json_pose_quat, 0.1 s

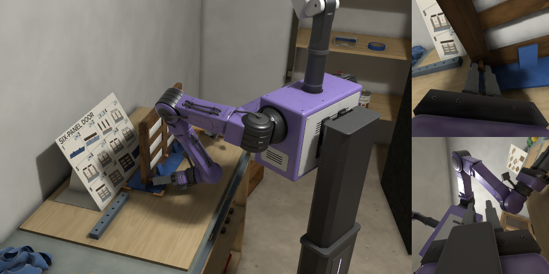R 445 60 1034, -49 79 36, 10 47 -88, 24. L 455 322 900, 74 61 -28, 43 -75 -50, 13. Base. Camera -711 1219 1924, 62 -61 -49, -69 -72 3
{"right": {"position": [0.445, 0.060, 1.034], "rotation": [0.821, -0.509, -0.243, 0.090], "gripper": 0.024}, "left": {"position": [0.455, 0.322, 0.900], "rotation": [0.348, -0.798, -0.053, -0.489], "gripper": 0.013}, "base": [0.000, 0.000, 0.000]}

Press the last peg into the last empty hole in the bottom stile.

{"right": {"rotation": [0.821, -0.509, -0.243, 0.089]}, "left": {"position": [0.461, 0.326, 0.900], "gripper": 0.000}}
